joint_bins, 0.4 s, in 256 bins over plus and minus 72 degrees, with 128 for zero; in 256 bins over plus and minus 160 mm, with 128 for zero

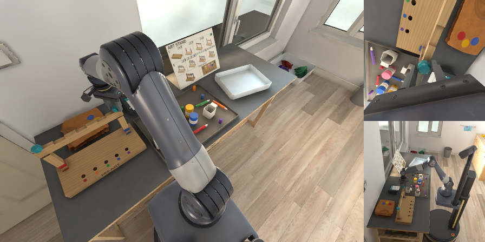R joints -14 44 66 0 70 -121, 581 128 234, 0 -1 -100, 71 70 -1, 40. Torso joints 527. Base. Camera 4 116 784, 51 -31 -80, -52 -86 0

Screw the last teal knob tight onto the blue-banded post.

128 128 128 128 127 84 55 128 128 128 128
